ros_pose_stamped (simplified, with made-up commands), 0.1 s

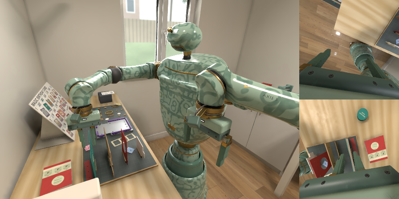R 603 8 178, 3 17 -98, 98 -19 -1, 26. L 336 319 250, -1 0 -100, -1 -100 0, 110. Base. Camera 664 515 555, -52 -76 -39, -83 56 1
right_pose: {position: {x: 0.6029, y: 0.0083, z: 0.1776}, orientation: {x: -0.768, y: -0.635, z: -0.066, w: 0.058}}
right_gripper: {position: 0.0262}
left_pose: {position: {x: 0.3358, y: 0.3195, z: 0.2499}, orientation: {x: 1.000, y: -0.004, z: -0.005, w: 0.002}}
left_gripper: {position: 0.1100}
base: {forward: 0.0000, left: 0.0000, turn_left: 0.000}

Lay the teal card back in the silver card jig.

right_pose: {position: {x: 0.6020, y: 0.0089, z: 0.1720}, orientation: {x: -0.768, y: -0.635, z: -0.065, w: 0.058}}
left_pose: {position: {x: 0.3356, y: 0.3193, z: 0.2500}, orientation: {x: 1.000, y: -0.004, z: -0.005, w: 0.002}}
